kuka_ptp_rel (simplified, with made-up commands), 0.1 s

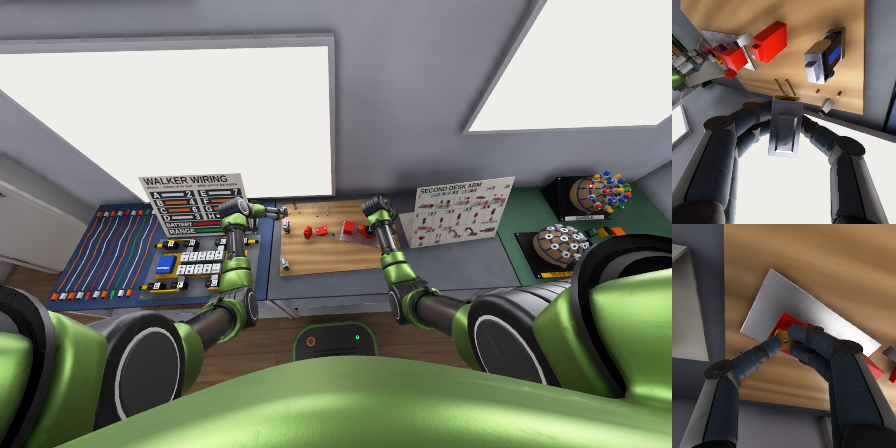R joints -5 11 75 -39 -78 -98, 551 -245 811, 0 1 -100, -32 95 1, 7, tips 0 -11 142, 12 13 145, -12 13 145. L joints 11 14 76 15 -60 -118, 633 192 878, 25 -73 -64, 51 66 -56, 13, tips 0 15 145, 12 -15 146, -12 -15 146. Torso joints 715. Base. Camera 99 -5 1703, 49 -4 -87, -8 -100 0

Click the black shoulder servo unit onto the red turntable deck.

R: PTP_REL {A1 0.50, A2 2.37, A3 -3.40, A4 2.09, A5 -5.65, A6 8.78}
R: GRIP(0.0)
R: SET_thumb({thumb_x 0.0, thumb_y 1.0, thumb_z -1.0})
R: SET_index({index_x 0.0, index_y -0.9, index_z -0.5})
R: SET_middle({middle_x 0.0, middle_y -1.0, middle_z -0.4})
L: GRIP(0.5)
L: SET_index({index_x 0.0, index_y 1.1, index_z -1.0})
